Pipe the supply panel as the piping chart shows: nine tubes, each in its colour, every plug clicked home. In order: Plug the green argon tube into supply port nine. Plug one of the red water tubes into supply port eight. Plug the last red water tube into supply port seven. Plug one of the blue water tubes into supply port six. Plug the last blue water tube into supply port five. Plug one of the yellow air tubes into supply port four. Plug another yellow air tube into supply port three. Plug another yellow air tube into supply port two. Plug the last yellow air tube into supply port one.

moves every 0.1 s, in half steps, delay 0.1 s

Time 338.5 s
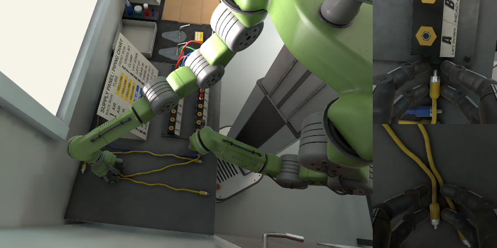C567 R431739295522597487448500414011t518487647i518514647m482515647r482484647e481662343 L519739326501597526600500494011t519513647i518486647m482485646r482514646e591685285

Rt500506500i500494500m500494500r500506500 Lt500495500i500505500r500501500
Rt500506500i500494500m500499500r500501500 Lt500495500i500505500m500499500
Rt500503499i500495498m500494498r500506498 Lt500495500i500505500m500499500r500501500
Rt500513492i500480489m500478489r500522489 Lt500497498i500506497m500506498r500494498
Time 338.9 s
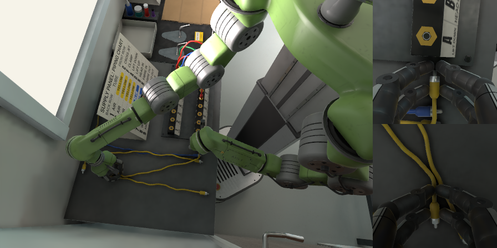C567 R431739295521597487448500414000t518494647i518508647m482513647r482487648e481662343 L519739326501597526600501494000t519507647i518492647m482486646r482514646e591685285

Rt500517489i500475484m500472485r500528485 Lt500487492i500521488m500522490r500478490
Rt500510494i500485492m500482492r500518492 Lt500483489i500526483m500528486r500472486
Rt500501499i500497498m500493498r500507498 Lt500490495i500516492m500517493r500483493
Rt500499500i500499499m500495499r500505499 Lt500498498i500505497m500507498r500494498
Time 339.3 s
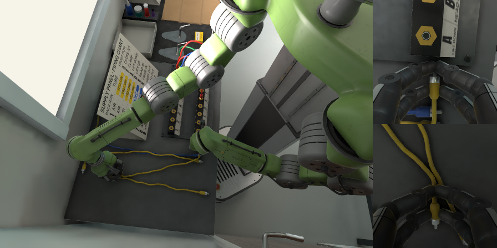C567 R431739295522597487449500414000t518495645i518506646m482511646r482488646e481662343 L519740326501597526600500494000t519505645i518495645m482488645r482511645e591685285

Rt500500499i500499499 Lt500501500i500500499m500503500r500498500
Lt500501500
hold
Rr500506498
Lt500492496i500512495m500514495r500486495
Lt500480488i500529482m500531483r500469483
